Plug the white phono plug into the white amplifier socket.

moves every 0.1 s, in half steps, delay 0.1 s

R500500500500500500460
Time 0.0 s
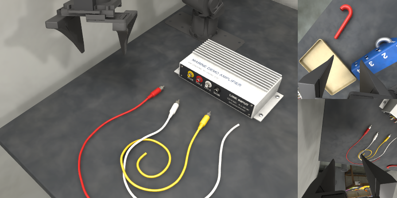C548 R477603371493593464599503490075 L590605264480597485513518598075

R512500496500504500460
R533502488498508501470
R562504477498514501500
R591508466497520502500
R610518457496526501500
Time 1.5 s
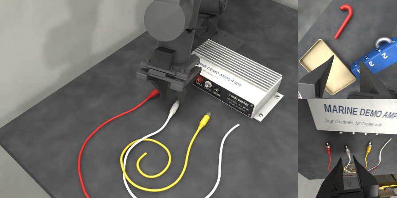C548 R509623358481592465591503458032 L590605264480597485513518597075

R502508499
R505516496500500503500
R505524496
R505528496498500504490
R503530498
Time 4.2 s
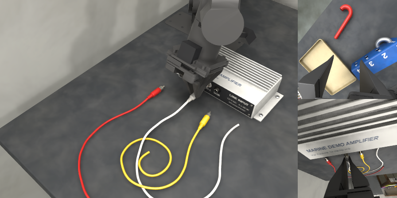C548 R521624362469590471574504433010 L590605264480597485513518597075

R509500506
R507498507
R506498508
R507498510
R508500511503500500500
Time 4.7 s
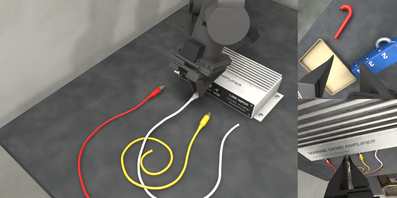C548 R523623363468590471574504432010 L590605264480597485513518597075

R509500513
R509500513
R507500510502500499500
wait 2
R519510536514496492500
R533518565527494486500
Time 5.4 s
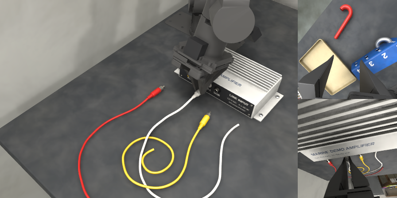C548 R524623364468590472573505432010 L590605264480597485513518597075

R544524594539492479500
R552526620550490474500
R565528651564488469500
R574530681576488462500
R584526711590486457500
R588524733599488453500
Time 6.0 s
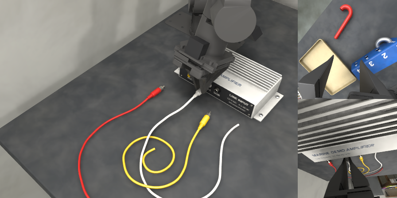C548 R526624365471592472575504434010 L590605264480597485513518597075

R587522739602488453500
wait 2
R569524707589490463500
R559526680577490466500
R550528651566492472500
R542526623554492478500
R532524595541494482500
R522520568531496488500
R512514541517498493500
R503504515506500498500
R493496490495502504500
R486488471486504508500
R487488465483502507500
hold
R490488465
hold
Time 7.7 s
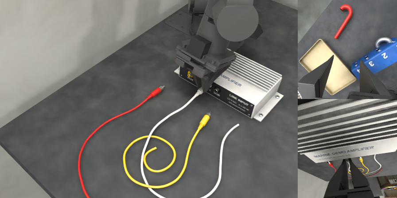C548 R525623365468591472574505433010 L590605264480597485513518597075

R491488467485502506500
R494494482492500503500
R496500495497500500520
R499502498499500498500
hold
R498500497498500501500
R498496497
R495472494
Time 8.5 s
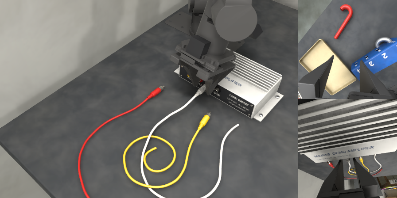C548 R525623365469591472574505433030 L590605264480597485513518597075

R492442489
R485408483
R480388480
R479390481
R481404484
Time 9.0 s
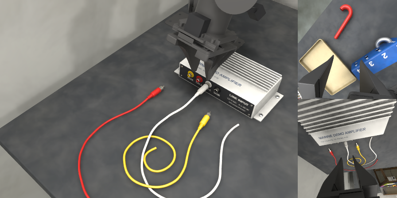C548 R522608362469590471574505433030 L590605264480597485513518597075

R489440491
R493470497
R497490500
hold
hold
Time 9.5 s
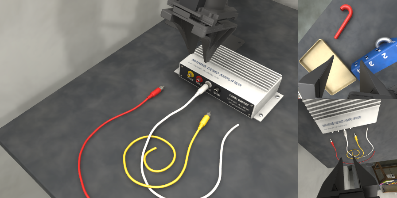C548 R520598361468591472574505433030 L590605264480597485513518597075

hold
hold
hold
hold
hold
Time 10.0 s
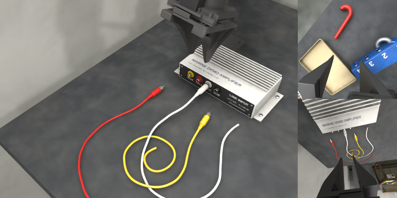C548 R520598361468590471574505433030 L590605264480597485513518597075

hold
hold
hold
hold
hold
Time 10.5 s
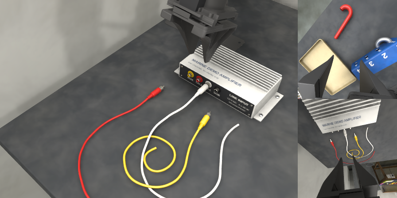C548 R520598361468590471574505433030 L590605264480597485513518597075

done
